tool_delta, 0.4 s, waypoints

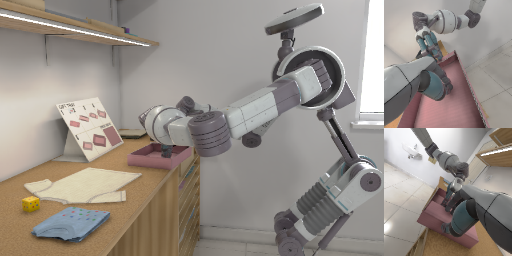R -77 359 1659, -12 92 -37, -30 -39 -87, 36, tips 21 30 153, 30 87 155, 6 86 154. L -118 406 1522, 3 99 15, -19 15 -97, 0, tips 18 -57 150, 30 -64 154, 4 -61 153. Base. Camera 428, 0 17 98, 100 0 0

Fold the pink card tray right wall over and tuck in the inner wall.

R500494514514500500501t500500500i500499500m500504502 L501501507500501500500t507474487i499522489m502508496
